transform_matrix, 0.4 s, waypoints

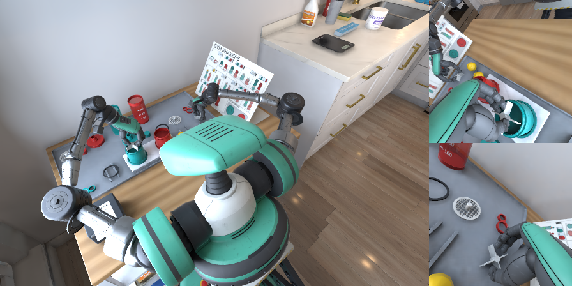R 611 -252 31, -1 0 -100, 100 -1 -1, 33, tips 15 23 124, 23 71 125, 6 71 126, -10 41 66, -21 39 60. L 566 109 109, 8 15 -99, 41 90 17, 13, tips 14 -33 123, 23 -60 125, 6 -62 125, -10 -43 56, -22 -41 51. Base. Camera -116 193 786, 53 -39 -75, -61 -79 -2
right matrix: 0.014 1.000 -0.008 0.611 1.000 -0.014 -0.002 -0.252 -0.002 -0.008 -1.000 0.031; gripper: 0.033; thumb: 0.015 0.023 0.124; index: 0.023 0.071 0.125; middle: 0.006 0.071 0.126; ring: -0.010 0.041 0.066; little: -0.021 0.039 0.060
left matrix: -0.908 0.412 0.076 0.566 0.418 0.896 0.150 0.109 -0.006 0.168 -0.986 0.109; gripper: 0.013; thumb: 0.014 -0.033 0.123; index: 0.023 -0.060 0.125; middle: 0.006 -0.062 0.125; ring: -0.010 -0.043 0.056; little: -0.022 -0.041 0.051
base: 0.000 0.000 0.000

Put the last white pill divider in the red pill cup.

right matrix: 0.015 1.000 -0.009 0.611 1.000 -0.015 -0.001 -0.252 -0.001 -0.009 -1.000 0.030
left matrix: -0.908 0.413 0.071 0.564 0.419 0.896 0.146 0.106 -0.003 0.163 -0.987 0.106; gripper: 0.000; thumb: 0.014 -0.045 0.119; index: 0.023 -0.055 0.123; middle: 0.005 -0.055 0.122; ring: -0.011 -0.042 0.056; little: -0.021 -0.041 0.051
